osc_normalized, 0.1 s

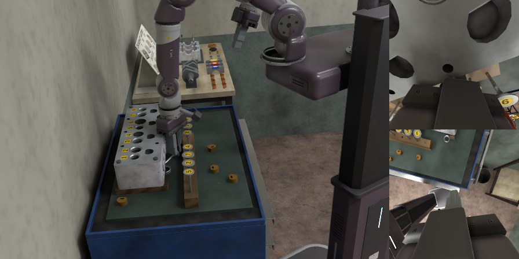R 343 160 272, 2 40 -92, 100 -4 0, 0. L 195 503 44, 0 0 -100, 44 -90 0, 9. Base. Camera -854 950 736, 78 -39 -48, -48 -87 -8

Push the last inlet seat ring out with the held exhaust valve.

[0.000, 0.000, 0.000, 0.000, 0.000, 0.000, 1.00, 0.000, 0.000, 0.000, 0.000, 0.000, 0.000, 0.81, 0.000, 0.000, 0.000]
